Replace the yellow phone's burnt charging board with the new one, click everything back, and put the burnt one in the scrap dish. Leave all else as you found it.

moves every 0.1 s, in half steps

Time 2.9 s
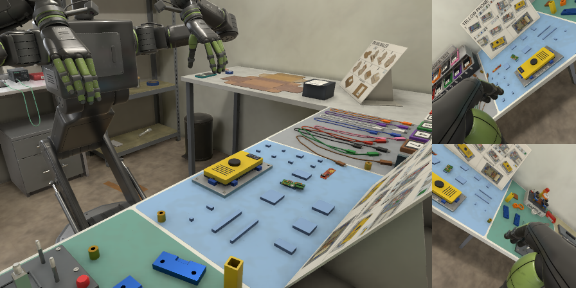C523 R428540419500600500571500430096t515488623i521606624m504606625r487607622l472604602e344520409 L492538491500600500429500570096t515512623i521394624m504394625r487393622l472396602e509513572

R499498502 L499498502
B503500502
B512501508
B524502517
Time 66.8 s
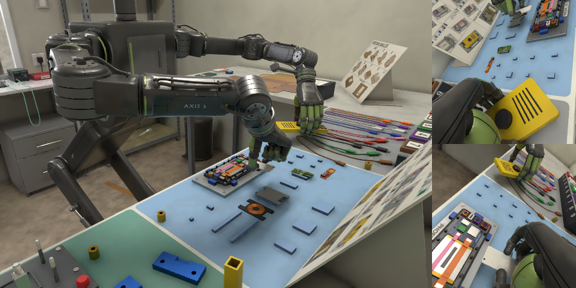C523 R532584415491600503567504574013t517527607i518565607m506545563r490543557l478542551e445530381 L571584488498600501496499600067t517492624i520410625m504410625r487410622l473415609e537533576

R592512499496502511500
R581532499497502510500t501507496r500500499
R556546499
R526544499499500502500
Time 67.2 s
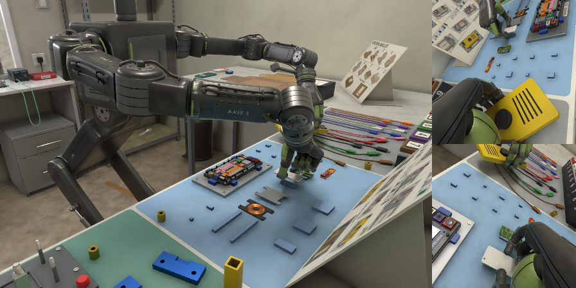C523 R547591415484599502567509574013t517527607i518565607m506545563r490543556l478542551e465533396 L571584488498600501496499600067t516492624i520410625m504410625r487410622l473415609e537533576

R505532496 Lt502439476
R497520496498500499500
R497510498
hold
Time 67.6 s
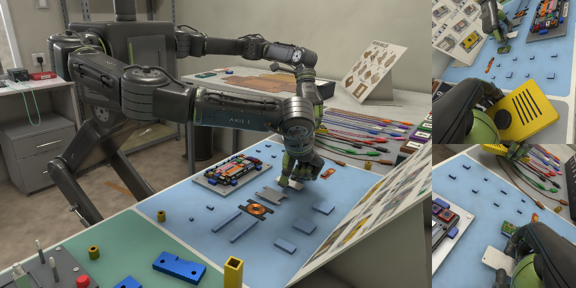C523 R547595415484599501567510574013t518527607i518565607m506545563r490543556l478542551e467536399 L570584488498600501496499600067t514492624i520410625m504409625r487409622l473415609e537533576

hold
hold
hold
Rt500504498i500497499
Rt499500500i500499500
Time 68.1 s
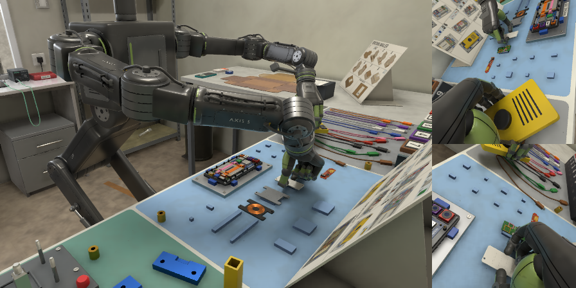C523 R547595415484599501567510574013t517527607i518565607m506545563r490543556l478542551e467536399 L571584488498600501496499600067t514492624i520410625m504409625r487409622l473415609e537533576

Rt500498500i500502500
Rt500496500i500504500
Rt500496500
Rt500498500m500499502r500499502l500499501
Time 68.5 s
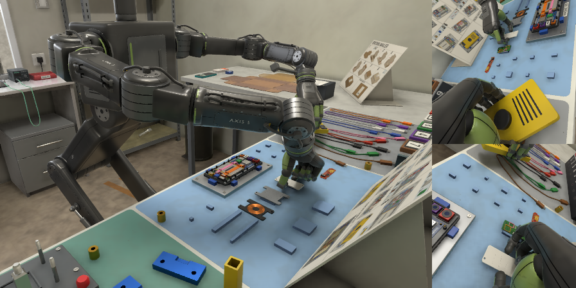C523 R547596415484599501567510574019t517523607i518569607m506545563r490543556l478542551e467536399 L571584488498600501496499600067t514492624i520410625m504409625r487409622l473415609e537533576

Ri499501500m500499505r500499504l501498503
Rm500500506l501497504
Rm500500506r500499506l501499505
R498496499t500501499i500501501m500500505
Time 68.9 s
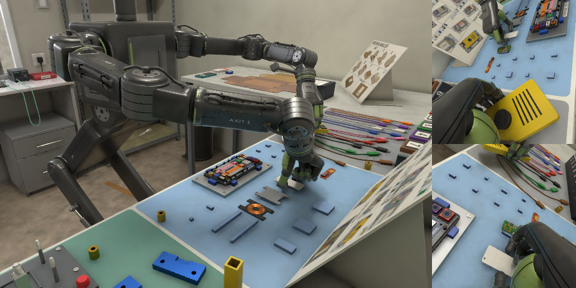C523 R547596415484599501567510574019t517523607i517569607m506544570r490541562l479539556e467536399 L571584488498600501496499600067t514492624i520410625m504409625r487409622l473415609e537533576

R498492499m500499504r500499505l500500502
R497486501m500499503r500500502l500500502
R496486500r500500502
R496490500l500500502
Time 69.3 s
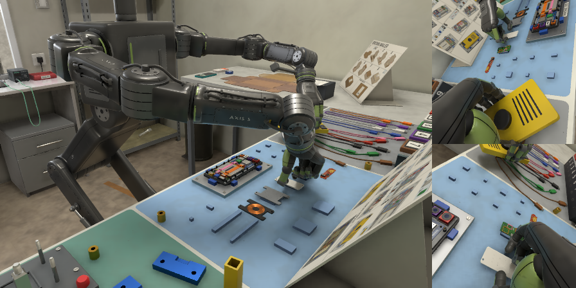C523 R547594415484599501567510574018t517524606i517570608m506543574r490540566l479539559e467536398 L571584488498600501496499600067t514492624i520410625m504409625r487409622l473415609e537533576

hold
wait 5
R496498500 Lt506439476m500521497
hold
hold
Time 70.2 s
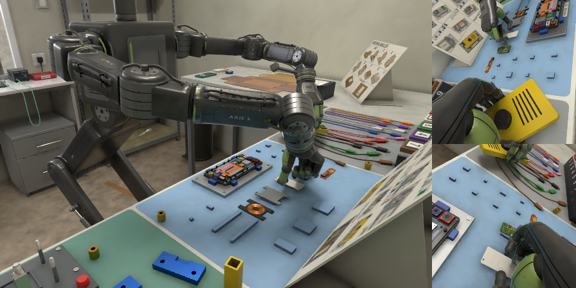C523 R547594415484599501567510574018t517524606i517570608m506543574r490540566l478539560e467535398 L571584488498600501496499600067t514492624i520410625m504409625r487409622l473415609e537533576

hold
R494482499500504500500t500510500i501490500
R488464500498508499500t500503499i500497499r500500499
R478456499497520496500t500503500i500496500r499500500e462470458
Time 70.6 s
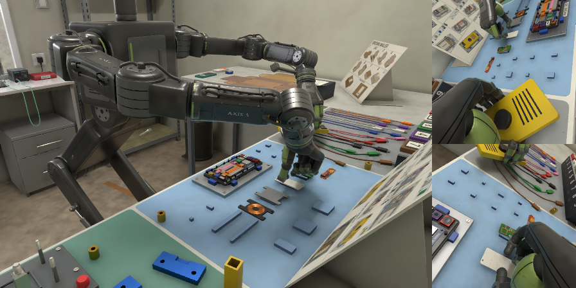C523 R546590415484599501569510572009t517530606i518564608m506543574r490540566l478539560e465534396 L571584488498600501496499600067t515492624i520410625m504409625r487409622l473415609e537533576

R468462500497530496500i500495500e444466448
R461474501497536496500t500501500i500495500e443468450
R459484504498536495500t500503500e442476456
R460490503498538495500t500504500i500499500e448476462
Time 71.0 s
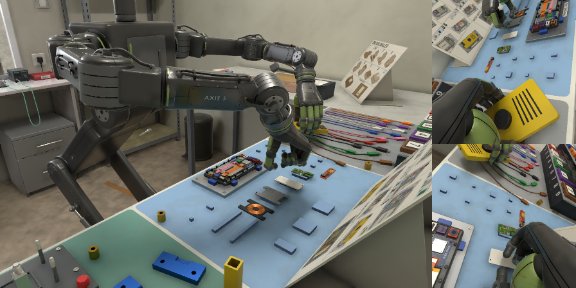C523 R539585415488599502585509553007t517530606i518561608m506543574r490540566l478539560e452527385 L570584488498600501496499600067t515492624i520410625m504409625r487409622l473415609e537533576

R461492504497538496500t500504500r501500500e456470473
R460498503499536497500t500501499i500497499
R461498504497536496500t500501500i500499500
R461498504497538496500t500501499i500498499
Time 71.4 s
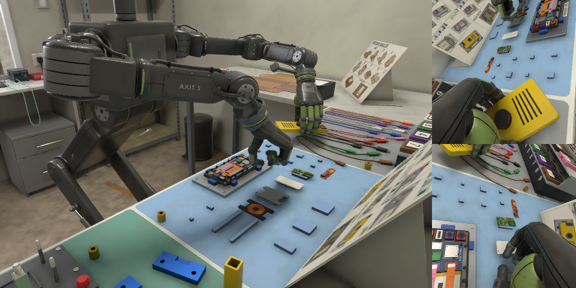C523 R531584416491600503596507528003t517533606i518559607m506543574r490540566l478539560e442521380 L570584488498600501496499600067t515492624i520410625m504409625r487409622l473415609e537533576

R460498505497538496500t500500501i500501500
R460498503497538496500t500500501
R460496503497538496500e475488491
R461498504497538496500e481488494
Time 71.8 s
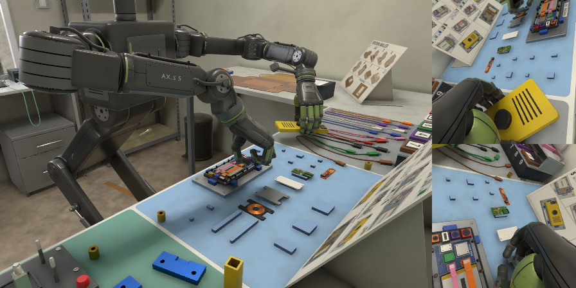C523 R523584417495600503600505500003t517534607i518560607m506543574r490540566l478539560e436518377 L570584488498600501496499600067t515492624i520410625m504409625r487409622l473415609e537532576

R461498504497538496500
R461500504497538496500
R462496502497536496500
R461498504497536496500
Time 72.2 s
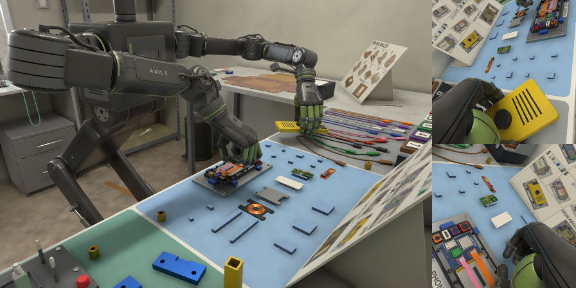C523 R515584417499600502596501473003t517534607i518560607m506543574r490540566l478539560e432518376 L570584488498600501496499600067t515492624i520410625m504409625r487409622l473415609e537533576

R461500504497538496500
R461500504497538496500
R463500505497536496500
R463502505497534496500e515504506
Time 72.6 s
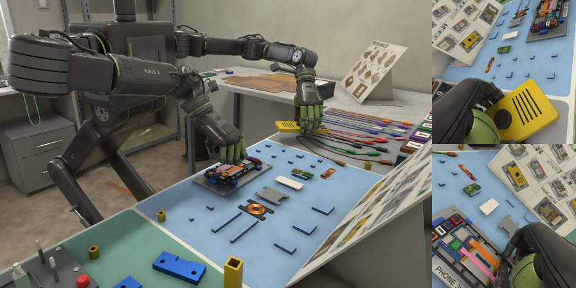C523 R507584418502600500585498447003t517534607i518560607m506543574r490540566l478539560e433519376 L570584488498600501496499600067t515492624i520410625m504409625r487409622l473415609e537533576

R466506504497532496500e516500504
R476510502497522498500e516504504
R487516502498512499500
R495512502
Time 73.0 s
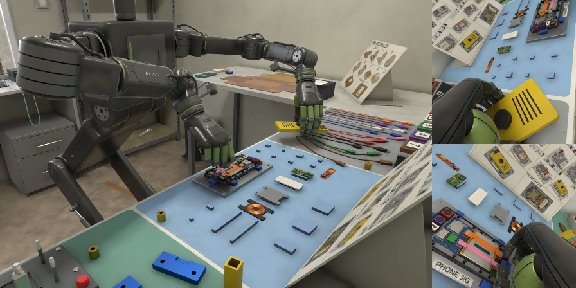C523 R502587418504600497575495434003t517534607i518560607m506543574r490540566l478539560e436521377 L570584488498600501496499600067t515492624i520410625m504409625r487409622l473415609e537532576

hold
hold
R497508501
R498516499499500502500
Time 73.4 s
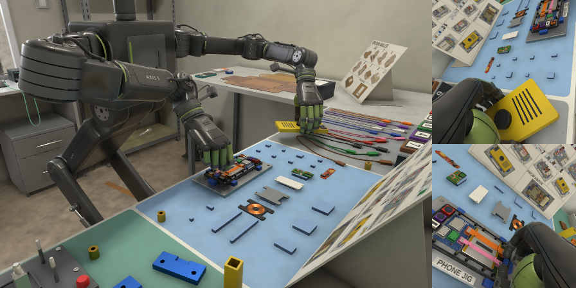C523 R502589418504600497574495433003t517534607i518560607m506543574r490540566l478539560e436522377 L570584488498600501496499600067t515492624i520410625m504409625r487409622l473415609e537532576

R498518499
R497514501
R497508501
hold
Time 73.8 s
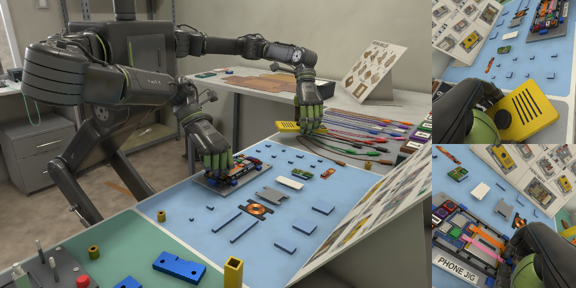C523 R502591418504600497574495433002t517535606i518560607m506543574r490540566l478539560e437523377 L570584488498600501496499600067t515492624i520410625m504409625r487409622l473415609e537532576

hold
Rt501503501i501496501
hold
Ri500495500
Rt500502501i500495500
